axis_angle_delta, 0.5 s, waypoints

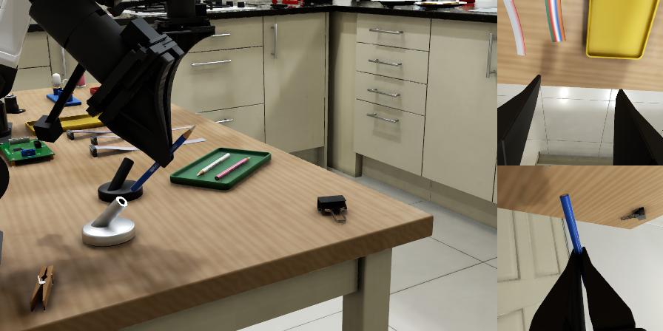R 271 -306 101, 62 -34 -71, 52 85 5, 6. L 395 295 111, 1 -2 -100, -3 100 -2, 75. Camera 156 -947 291, 30 90 -30, 95 -32 -2

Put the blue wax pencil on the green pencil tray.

right position: 5.8 8.9 0.4; rotation: -0.07 0.46 0.88 30.8; gripper: 0.0
left position: 0.0 0.0 0.0
